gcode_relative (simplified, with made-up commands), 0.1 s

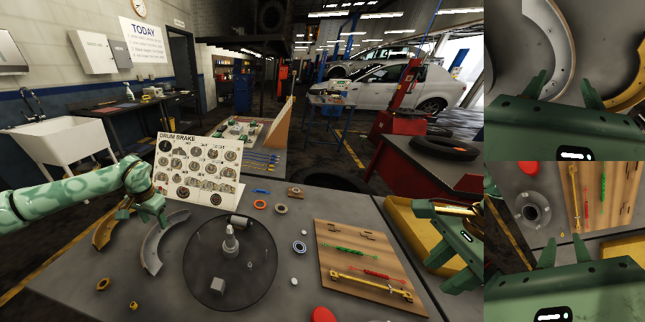R 392 -300 1061, 1 0 -100, 100 0 1, 32. L 436 400 937, 1 0 -100, 7 100 0, 66. Base. Head 14 31. Camera 155 22 1394, 83 21 -51, 25 -97 0

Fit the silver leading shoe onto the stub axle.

T1 G91 G1 X-2.4 Y-7.2 Z0.7
